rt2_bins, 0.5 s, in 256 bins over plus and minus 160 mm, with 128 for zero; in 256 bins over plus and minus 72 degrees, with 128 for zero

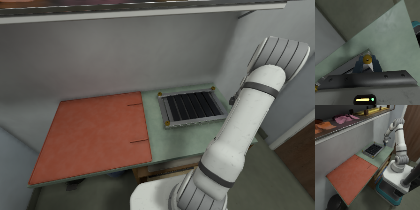R 445 -405 874, 0 0 -100, -87 49 0, 25. Base. Camera 2 135 1519, 67 -13 -73, -19 -98 0

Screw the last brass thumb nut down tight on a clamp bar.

0 128 128 128 128 128 28 255 128 128 128
